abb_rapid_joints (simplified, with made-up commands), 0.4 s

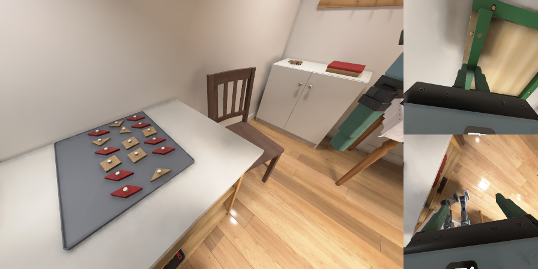R joints 152 59 -77 117 -59 114 -113, 385 -277 276, 0 0 -100, 0 -100 0, 110. L joints 131 123 -91 114 -92 95 -51, 228 624 50, 1 0 -100, 67 74 1, 19. Torso joints 294. Base. Head 0 41. Camera 232 1 423, 75 1 -66, 1 -100 0
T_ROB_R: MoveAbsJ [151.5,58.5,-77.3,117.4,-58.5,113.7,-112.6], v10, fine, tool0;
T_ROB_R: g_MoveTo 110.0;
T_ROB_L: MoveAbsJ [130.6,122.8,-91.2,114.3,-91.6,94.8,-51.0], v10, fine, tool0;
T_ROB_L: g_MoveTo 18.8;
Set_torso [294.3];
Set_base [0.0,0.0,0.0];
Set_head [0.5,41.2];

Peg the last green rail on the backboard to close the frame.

T_ROB_R: MoveAbsJ [151.7,58.4,-77.3,117.3,-58.4,113.8,-112.6], v10, fine, tool0;
T_ROB_L: MoveAbsJ [131.5,124.2,-91.7,116.4,-91.8,95.3,-50.3], v30, fine, tool0;
T_ROB_L: g_MoveTo 0.0;
Set_torso [292.8];
Set_base [0.0,-0.1,0.0];
